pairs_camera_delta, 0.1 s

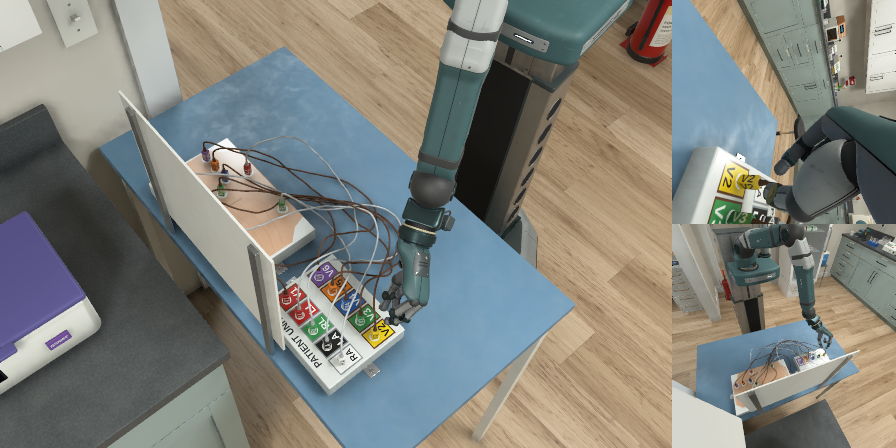R 90 154 1220, -53 62 57, 23 76 -61, 4, tips 15 35 123, 16 63 125, 6 45 62. Base. Camera 1199, 1 -55 -83

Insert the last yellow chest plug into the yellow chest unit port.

position x=+12 y=-45 z=-26 rotation rx=+0.1 ry=-0.1 rz=-0.1 grip=+4 thumb thumb_x=+0 thumb_y=-6 thumb_z=+1 index index_x=-1 index_y=+2 index_z=+1 middle middle_x=+0 middle_y=-2 middle_z=+6 | base forward=+0 left=+0 turn_left=+0.0
